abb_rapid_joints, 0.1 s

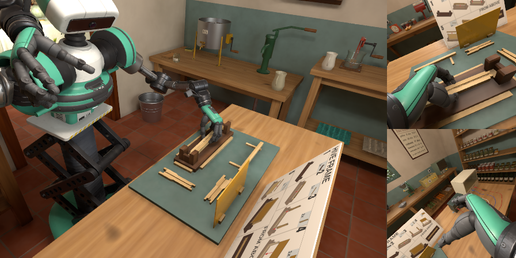R joints 71 109 -6 143 78 -93 138, 380 -347 446, 85 15 -51, 18 -98 0, 96, tips 15 -12 123, 21 106 124, 4 106 125, -13 107 122, -28 104 102. L joints 36 42 -27 112 50 -68 30, 536 132 54, -4 -32 -95, -97 23 -4, 20, tips 15 -28 124, 23 -64 126, 6 -63 125, -10 -43 56, -22 -41 51. Torso joints 206. Base. Camera 729 -674 629, -26 80 -54, 93 35 7
T_ROB_R: MoveAbsJ [71.1,108.6,-6.5,143.2,78.2,-93.0,137.9], vmax, fine, tool0;
T_ROB_R: g_MoveTo 96.0;
T_ROB_R: Set_thumb [14.9,-12.0,123.1];
T_ROB_R: Set_index [21.1,105.7,124.2];
T_ROB_R: Set_middle [3.9,106.3,125.3];
T_ROB_R: Set_ring [-12.6,106.7,121.6];
T_ROB_R: Set_little [-28.2,104.4,102.2];
T_ROB_L: MoveAbsJ [36.1,41.7,-27.4,111.9,50.5,-68.0,29.9], vmax, fine, tool0;
T_ROB_L: g_MoveTo 20.2;
T_ROB_L: Set_thumb [14.9,-28.3,124.4];
T_ROB_L: Set_index [23.5,-63.7,125.5];
T_ROB_L: Set_middle [5.6,-63.3,125.0];
T_ROB_L: Set_ring [-10.4,-43.0,55.8];
T_ROB_L: Set_little [-21.9,-41.3,51.1];
Set_torso [205.7];
Set_base [0.0,0.0,0.0];

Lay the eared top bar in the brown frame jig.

T_ROB_L: MoveAbsJ [35.3,41.8,-27.5,111.7,50.2,-67.1,29.6], vmax, fine, tool0;
T_ROB_L: g_MoveTo 5.8;
T_ROB_L: Set_thumb [16.5,-54.4,115.3];
T_ROB_L: Set_index [21.9,-51.8,121.9];
T_ROB_L: Set_middle [5.3,-50.0,119.4];
T_ROB_L: Set_ring [-10.6,-43.3,55.6];
T_ROB_L: Set_little [-21.3,-40.6,51.7];
Set_base [0.0,-0.1,0.0];
